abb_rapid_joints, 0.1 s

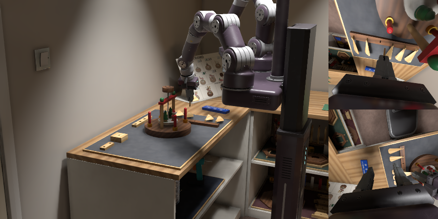R joints 35 -11 37 120 0 35 -33, 265 -332 292, -1 0 -100, 3 100 0, 55. L joints -39 39 37 69 39 26 -84, 407 -176 155, 1 -36 -93, 100 1 1, 3. Torso joints 773. Base. Camera -409 1840 728, 42 -87 -28, -90 -43 0
T_ROB_R: MoveAbsJ [34.5,-11.5,36.9,120.3,-0.4,34.5,-32.5], vmax, fine, tool0;
T_ROB_R: g_MoveTo 54.6;
T_ROB_L: MoveAbsJ [-39.4,38.6,37.1,69.4,39.3,25.7,-84.3], vmax, fine, tool0;
T_ROB_L: g_MoveTo 2.9;
Set_torso [773.3];
Set_base [0.0,0.0,0.0];

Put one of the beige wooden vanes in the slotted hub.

T_ROB_R: MoveAbsJ [34.6,-11.5,36.9,120.3,-0.5,34.5,-32.5], vmax, fine, tool0;
T_ROB_L: MoveAbsJ [-34.3,31.1,36.2,73.9,36.4,30.9,-85.2], vmax, fine, tool0;
T_ROB_L: g_MoveTo 0.0;
Set_base [0.1,0.1,0.0];
